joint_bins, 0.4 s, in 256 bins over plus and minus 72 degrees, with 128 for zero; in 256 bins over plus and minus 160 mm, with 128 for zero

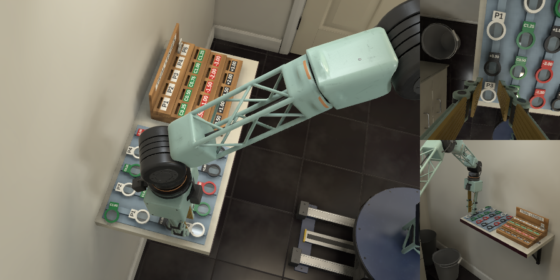R joints -23 56 71 3 60 22, 874 380 44, -14 0 -99, -1 -100 0, 34. Torso joints 170. Base. Camera 784 750 1146, 7 -48 -87, -97 -24 6

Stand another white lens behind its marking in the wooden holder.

128 129 128 128 126 128 49 128 128 128 128
